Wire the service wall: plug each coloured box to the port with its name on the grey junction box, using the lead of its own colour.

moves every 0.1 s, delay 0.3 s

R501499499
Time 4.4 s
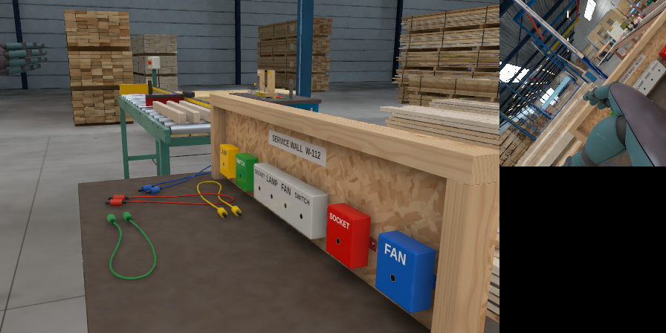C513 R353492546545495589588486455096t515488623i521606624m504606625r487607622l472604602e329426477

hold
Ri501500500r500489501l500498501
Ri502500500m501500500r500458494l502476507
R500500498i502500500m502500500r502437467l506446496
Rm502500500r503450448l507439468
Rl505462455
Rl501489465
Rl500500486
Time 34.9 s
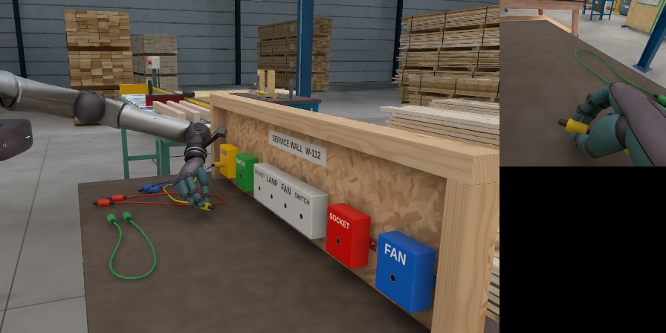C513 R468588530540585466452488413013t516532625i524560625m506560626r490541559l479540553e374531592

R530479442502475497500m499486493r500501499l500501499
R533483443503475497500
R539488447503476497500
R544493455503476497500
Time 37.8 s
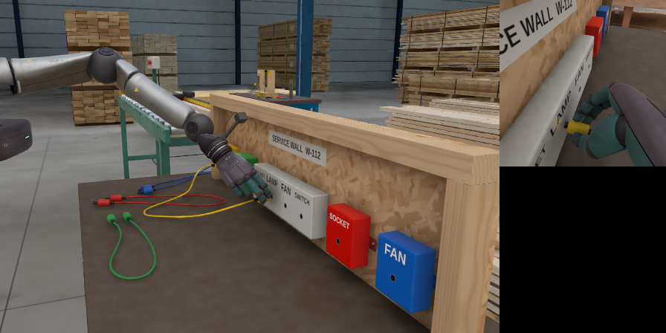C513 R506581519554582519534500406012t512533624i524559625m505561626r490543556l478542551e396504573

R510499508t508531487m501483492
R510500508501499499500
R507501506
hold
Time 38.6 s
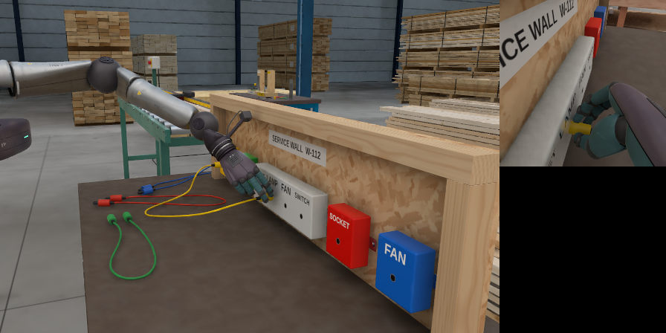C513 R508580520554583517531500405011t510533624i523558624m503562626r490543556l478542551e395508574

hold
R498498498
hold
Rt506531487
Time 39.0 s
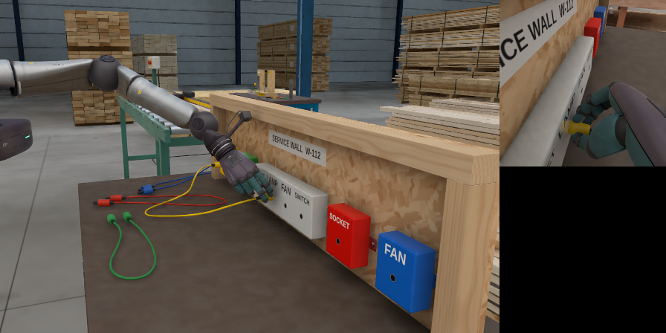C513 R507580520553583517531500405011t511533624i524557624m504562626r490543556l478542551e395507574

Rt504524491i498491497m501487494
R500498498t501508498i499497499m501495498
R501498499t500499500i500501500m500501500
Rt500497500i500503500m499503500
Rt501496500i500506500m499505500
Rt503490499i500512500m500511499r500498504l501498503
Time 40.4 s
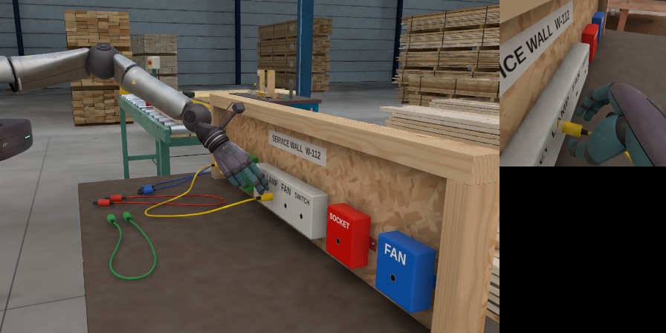C513 R502573521553583519534499406035t515521624i524571626m506572626r490541563l478540556e393498575

R482492514499477500500
R482491517499476500500r500499501
R482492518499475499500l501500501
R482494517500475499500
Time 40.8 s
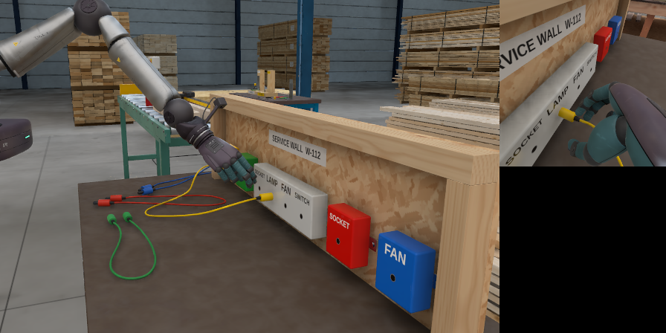C513 R493571524547583530556498417035t515521624i524571626m506572626r490541566l478540559e394464547

R482497516500475500500
R482498515500476500500
R482500516500476500500
R482501516500476500500
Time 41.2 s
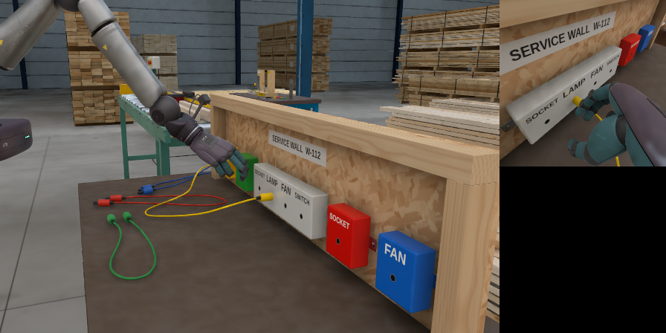C513 R487568531537583541577497437035t515521624i524571626m506572626r490540566l479540560e393457521

R482501516501476500500
R482502516501476500500
R482502516500476500500
R482503516500476500500
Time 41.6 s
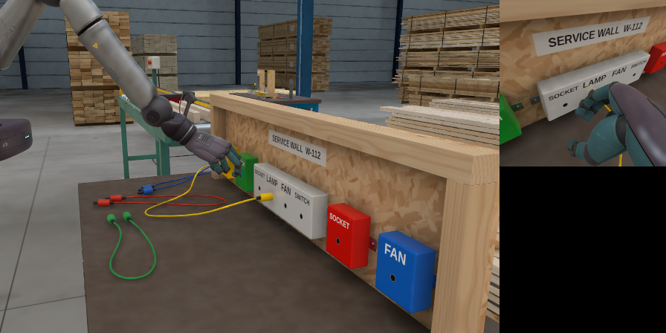C513 R482568536526584548591496458035t515521624i524571626m506572626r490540566l479540560e392457507

R482503516500476500500
R483503516500476499500
R483503516501476499500
R487502513501482499500
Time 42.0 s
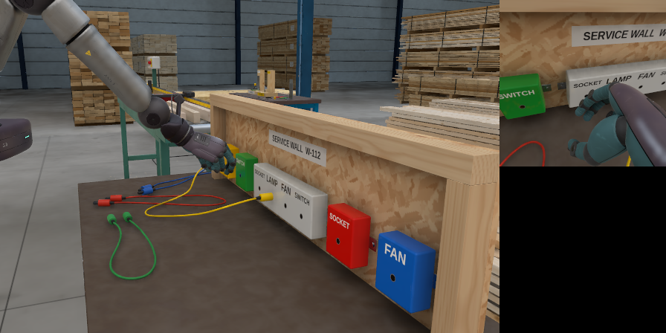C513 R475568542512584553599495485035t515521624i524571626m506572626r490540566l479540560e389463488

hold
R497499503500496500500
hold
hold
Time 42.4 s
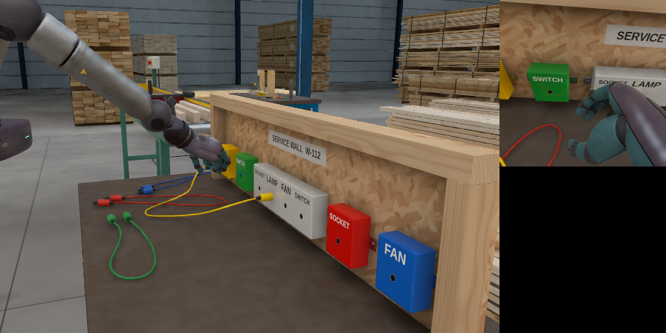C513 R470569547500584555599494510035t515521624i524571626m506572626r490540566l479540560e386477471

R493501506500492500500
R488502512500485500500
R485503516500479499500
R485502517500477499500e498553479
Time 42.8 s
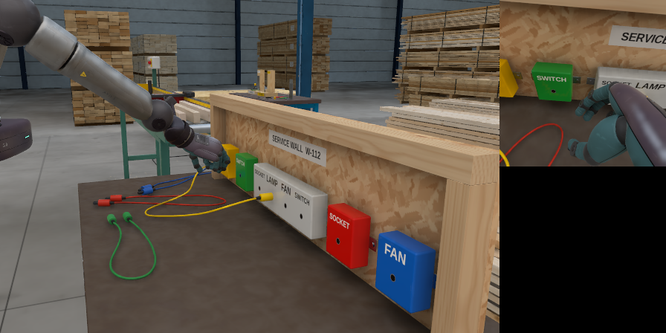C513 R470569547498584554599494512035t515521624i524571626m506572626r490540566l479540560e386479469

R484503517501476499500e500552485
R484503518501476499500e502546492
R483503518501476499500e506541499
R483503519500476499500
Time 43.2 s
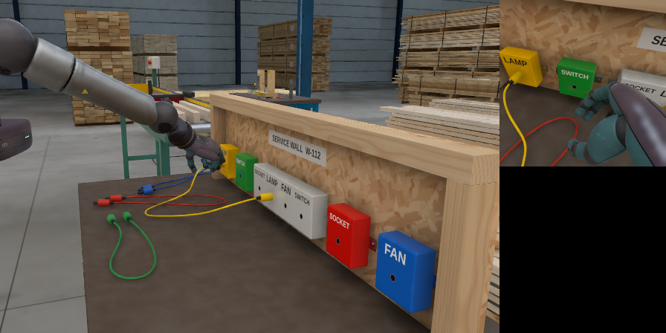C513 R465570553486584552593493536035t515521624i524571626m506572626r490540566l479540560e385492462

R483504519500476499500
R484505519500477499500
R484504520501477499500
R484504519501477499500
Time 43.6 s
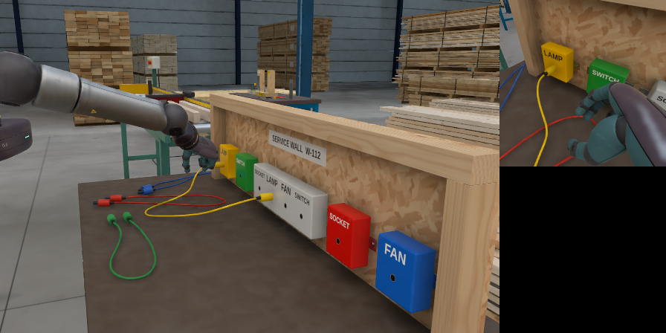C513 R459572559473584547579492561035t515521624i524571626m506572626r490540566l479540560e387506461

R483504519501476499500
R483504519501476499500
R483504520501476499500
R484505520501476499500e517515527
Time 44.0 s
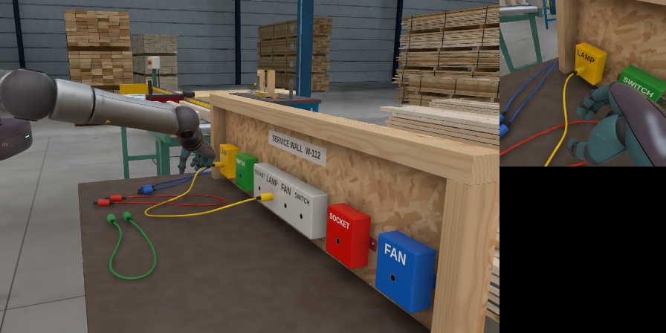C513 R453573565462584538560491580035t515521624i524571626m506572626r490540566l479540560e392514466

R483505519500477499500
R483506519500477500500
R483505519500477500500
R483505519501476500500
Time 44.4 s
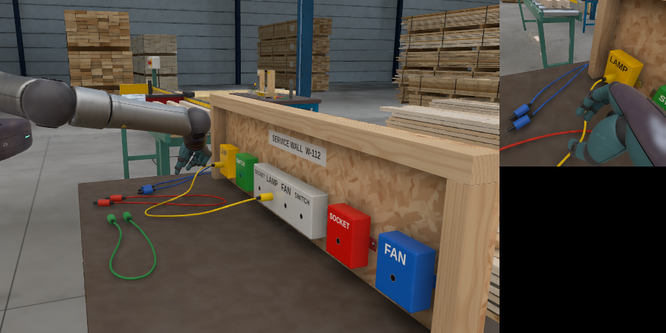C513 R447575571453584527534489593035t515521624i524571626m506572626r490540566l479540560e397518474

R483506519501476500500
R483506519501476499500
R482506519501476500500
R482506519501477500500e512509540
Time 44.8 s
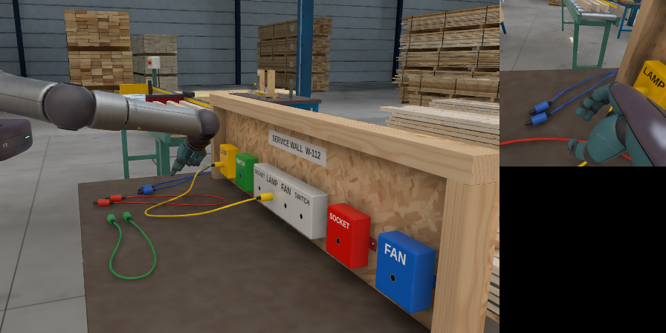C513 R441577577448584513507489599035t515521624i524571626m506572626r490540566l479540560e403521485

R482506518501477500500
R482506518501477500500
R481507519501476500500
R480508520501477500500
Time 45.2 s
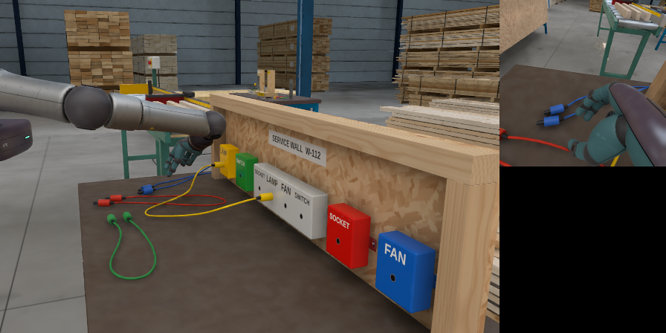C513 R436580583446584499479488597035t515521624i524571626m506572626r490540566l479540560e408523498

R478509521501481500500
R478509519501486500500
R484507513
hold
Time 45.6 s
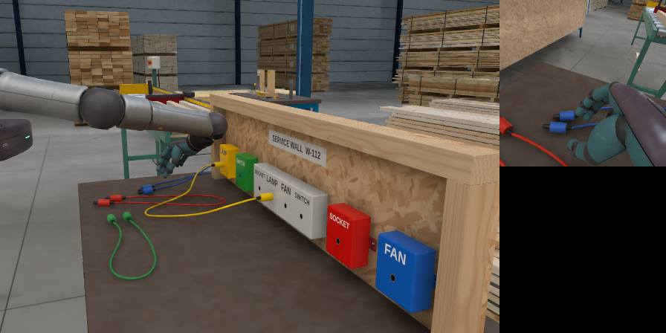C513 R429583590448585486453486587035t515521624i524571626m506572626r490540566l479540560e411525512

hold
hold
R494504493500495500500
R489510487500491500500
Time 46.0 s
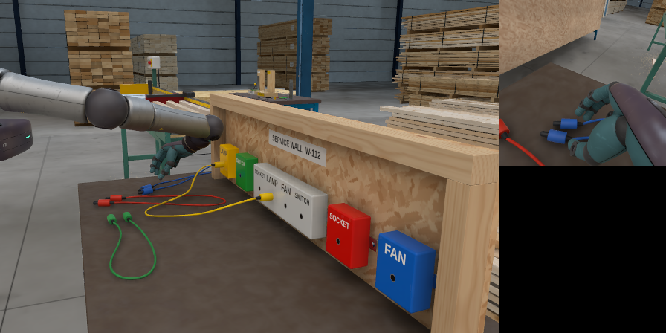C513 R425585594450585481445486583035t515521624i524571626m506572626r490540566l479540560e411526519

R486517484500488500500
R487520485500488499500
R490521489500491499500
R493519492t500505500i500495500m500494500e498512502
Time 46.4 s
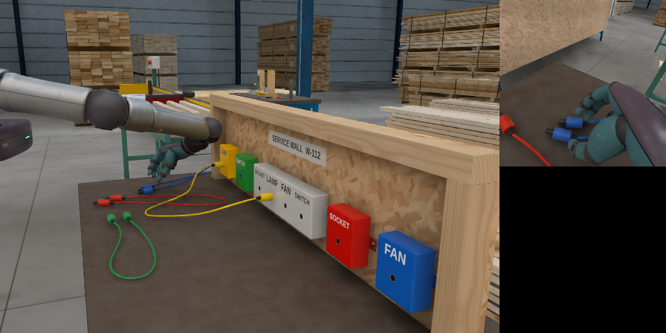C513 R423587591451584478440486579035t515521624i524571626m506572626r490540566l479540560e411526519

R496515495
R498511497t500505500i500494500m500494500
Rt500504500i500494500m500500499
R499503499500500500500t500504500i500494500m500502500
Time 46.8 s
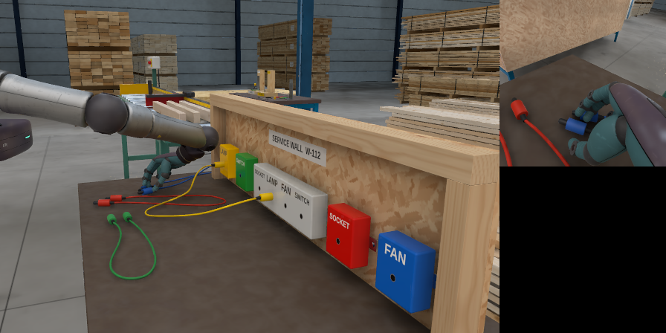C513 R420594588454585474433486573030t515524624i524569626m506569626r490540566l479540560e410529519

Rt500504500i500494500
Rt500504500i500494500
Rt500504500i500494500
Rt500504500i500499500
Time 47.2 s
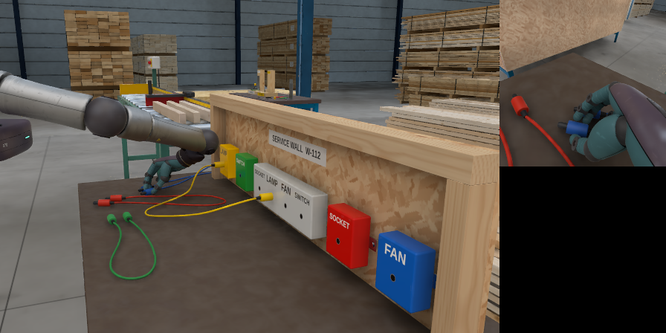C513 R420596587454585474433485573019t515529624i524560626m507566625r490540566l479540560e410531519

Rt500507498i499496498m500497499r500500499l500500499
Rr500500498l500500498
Rt501507498i499493498m499496499r500500497
Rl500500498
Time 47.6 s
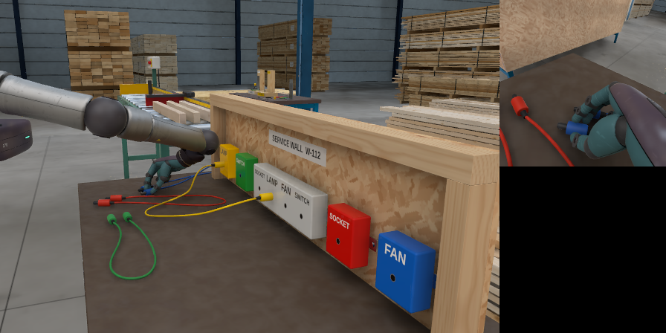C513 R420596587454585474433485573016t515532625i524559626m507566625r490540566l479540560e410531519

Rm500498500r500501498
Rm500499500
R500499498
R503487494499502500500
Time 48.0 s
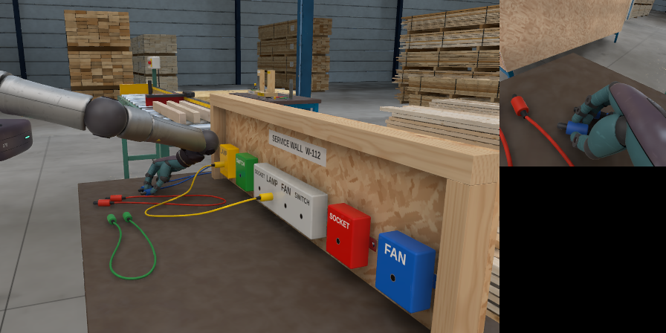C513 R420596587454585474433485573014t515532624i524557626m506563624r490540563l479540557e410531519

R507474489499504500500
R511465484500510499500t501508498l500500499
R512466481500516499500r500500499
R513471479500521499500e496488456
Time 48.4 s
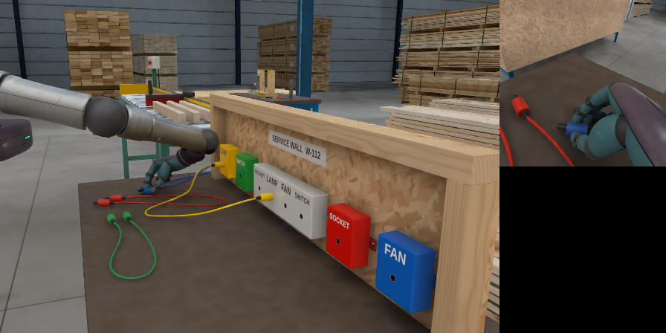C513 R420594587453584474434486574014t515532624i524557626m506564625r490541563l479540557e410531519

R512476478499523500500e492492454
R513480478499524500500
R513482477499524500500
R514484477499524500500
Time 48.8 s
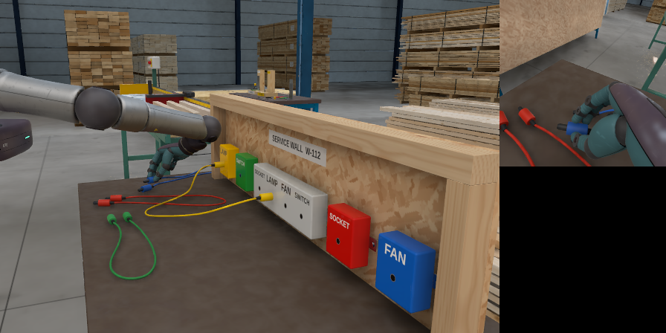C513 R425582580450585484451487586014t515532624i524557626m506564625r490541562l478540556e409524503

R514485476499524500500
R514486475500524500500
R514488475500524500500t502508498m500497499e480494460
R514489475500524500500e480494463
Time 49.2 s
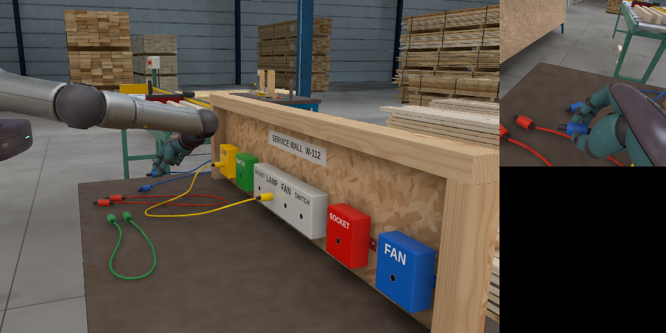C513 R430577573447585498478488597013t514533624i524556626m506564625r490541562l478540556e405521488

R514489475499524500500e480495466
R514490475499524500500
R515491475499524500500
R515492474499524500500
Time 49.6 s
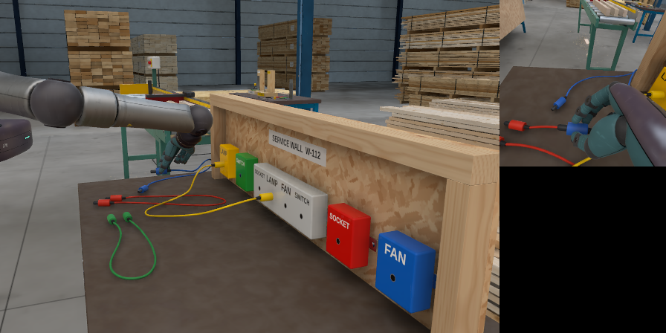C513 R435573566448585511503489599013t514533624i524556626m507564625r490541562l478540556e400519477

R515493474499523500500
R514494475499523500500
R515494475499524500500e476492476
R515495475499524500500
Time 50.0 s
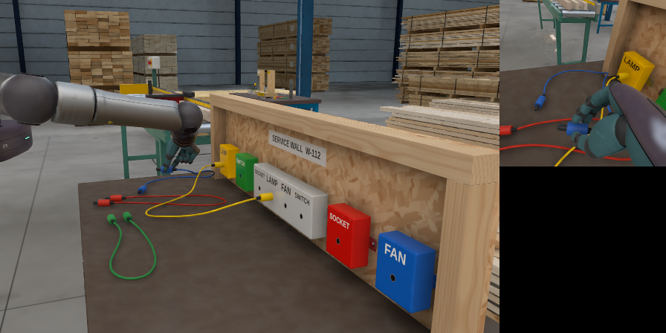C513 R440571558453585524531490595013t514533624i524556626m507564625r490541562l478540556e392516466

R515495475500524501500t503507498m500496499r499501499
R515496475500524501500
R515497475499524501500
R515497476499524500500
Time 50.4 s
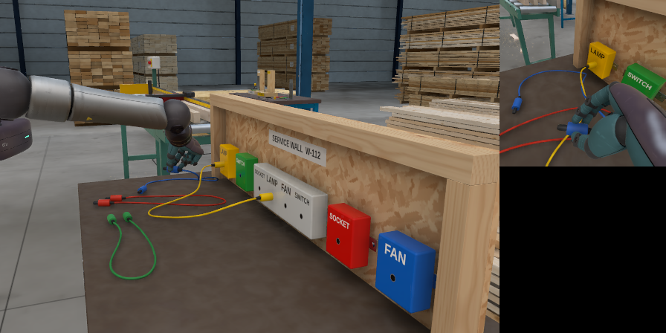C513 R446569550461585535556491583013t514533624i524556626m507564625r490541562l478540556e384513458

R515497476499523500500
R515497476499524500500
R514498478499522500500
R509498485500515500500
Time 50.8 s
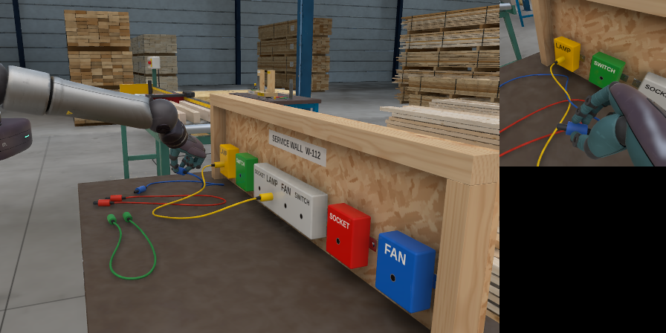C513 R453568541473585545579493561013t515532624i524556626m507564625r490541561l478540556e375506451

hold
R501499498500502500500
hold
hold
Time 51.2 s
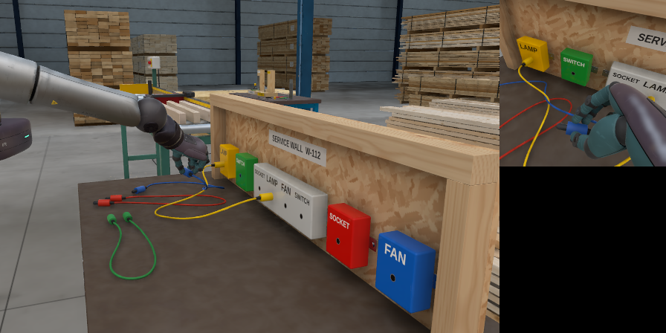C513 R457567535482585550590493544013t515532624i524556626m507563625r490541561l478540556e372500450

hold
hold
R498500502
hold
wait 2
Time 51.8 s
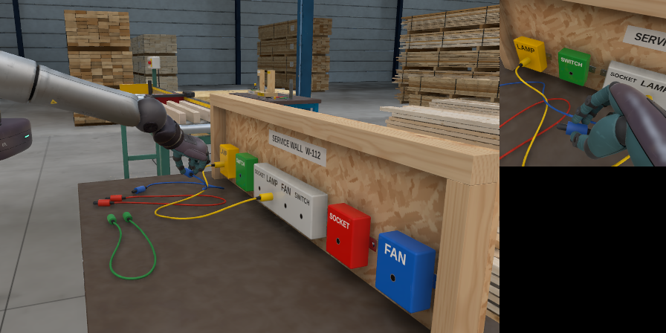C513 R458567535482585550590493544013t515532624i524556626m507563625r490541561l478540556e372499450

R500499499500501500500
R505499493500508500500
R510499485500516501500
R514499480500522501500
R515499477500524501500
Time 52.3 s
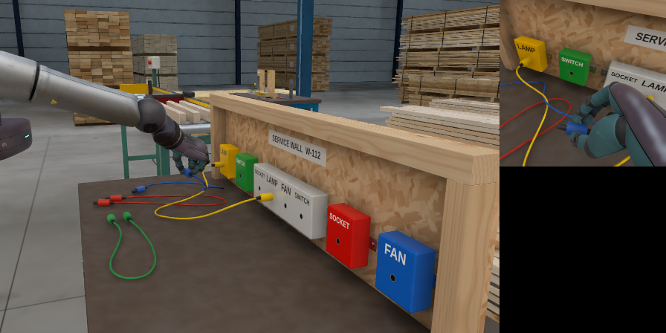C513 R458567535483585550590493543013t516532624i524556626m507563625r490541561l478540556e372498450

R516500478499524501500
R516501478499524501500
R517501479499524500500
R517501478500524500500
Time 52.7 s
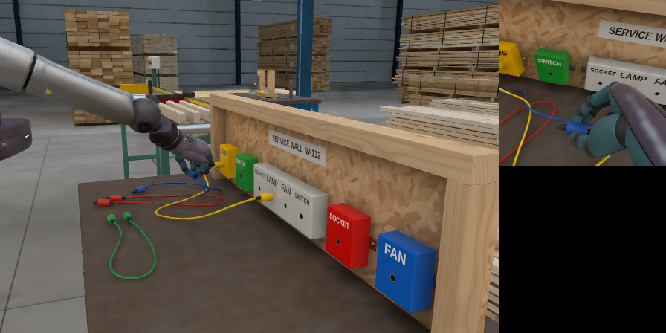C513 R462567529492585552597495523013t516532624i524556626m507563625r490541561l478540556e371490451

R517500479500524500500
R517501479500524501500t500506499
R518501480500523501500t499503500i500498500l501500499
R518502480500524501500t498498502i501499501m500498501r500499505l501499504
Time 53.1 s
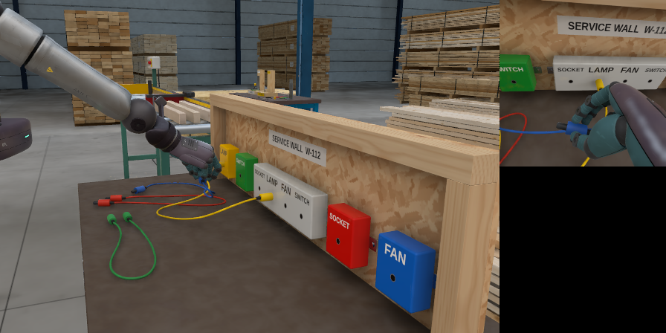C513 R469568522506585552600496495009t516535624i524555625m507562625r490541561l478540556e375475460

R519502480500524500500t499499502i500498501m500497501
R519502481499524500500t499501501m500497501
R519503481499524501500t500504500i500499500m500496500
R514502487499517501500t500505500m500495500
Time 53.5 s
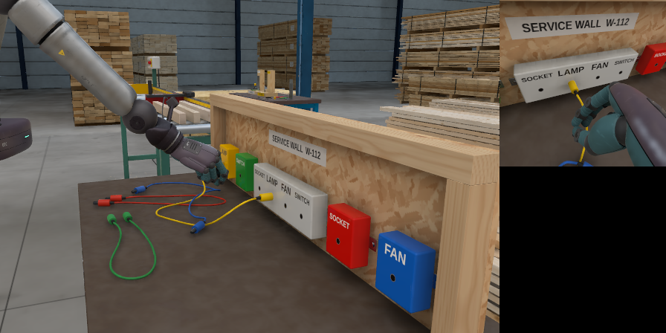C513 R475569515519585550595497468002t516539623i524552625m507560624r490541562l479539556e382463476

Rm500495500
R501501498500503500500m500495500
Rt501509497i498495498m499497498r500500499l500501499
Rt501517493i497491496m499494496r500500497l500500498
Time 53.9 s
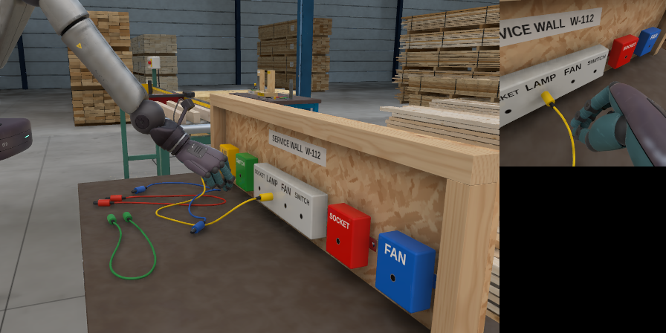C513 R483570508531585542582498443000t515541625i524551626m507555625r490540566l479539560e389458495

Rt500509496i499495498m500498498l501500497
R497500499t501504499i500498499m501500500l501500498
R488505494499497499500t501496500i500504500m500505501l501500500
R477510488498494498500t500486501i502515502m500513501r500500502l500500501
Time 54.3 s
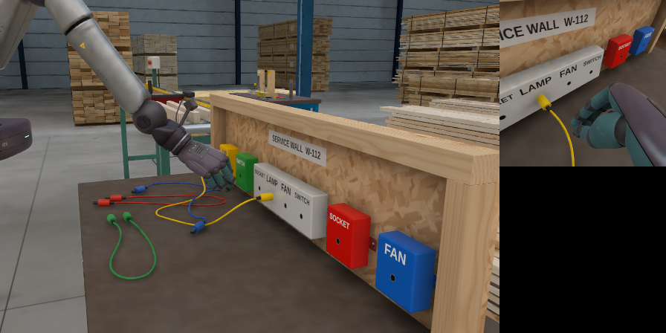C513 R483570507533585542581498441000t515544624i524551625m506552624r490541565l479539559e390458497

R465517482497491496500t500480501i500517501m501518501l500500502
R459519479497489495500t500482500i499514500m500514500r500500502
R457521479497487495500i499509499r500500502
R459521481497487495500r500500501l500500501
